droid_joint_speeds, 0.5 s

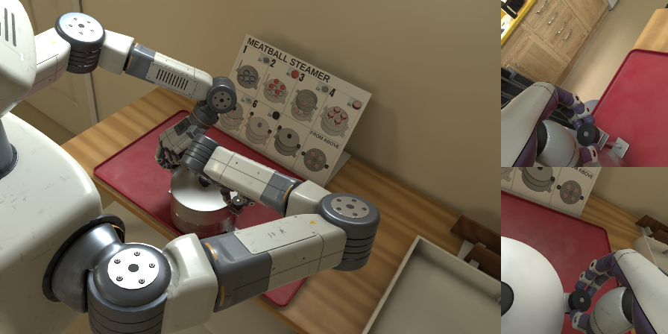R joints 82 30 -102 115 44 -96 118, 502 -101 130, 0 1 -100, 88 -48 0, 21, tips 14 29 124, 23 66 125, 5 64 125, -10 43 56, -22 42 51. L joints 88 13 -108 70 112 -105 -152, 503 99 128, 0 0 -100, 88 -48 0, 22, tips 15 -28 124, 24 -64 125, 6 -65 125, -10 -43 56, -22 -42 51. Torso joints 799. Base. Camera -104 -451 952, 62 34 -71, 58 -80 12

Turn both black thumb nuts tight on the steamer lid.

[0.08, 0.21, -0.12, 0.14, -0.16, 0.50, -0.57, 0.62, -0.004, -0.027, 0.003, 0.000, 0.015, 0.001, 0.001, 0.023, 0.003, 0.000, 0.000, 0.006, 0.000, -0.003, 0.007, -0.05, 0.12, 0.09, -0.05, 0.22, 0.14, 0.52, 0.61, 0.003, 0.025, 0.003, 0.001, -0.020, 0.001, 0.000, -0.022, 0.003, 0.000, 0.001, 0.007, 0.000, 0.003, 0.008, 0.001, 0.000, 0.000, 0.000]
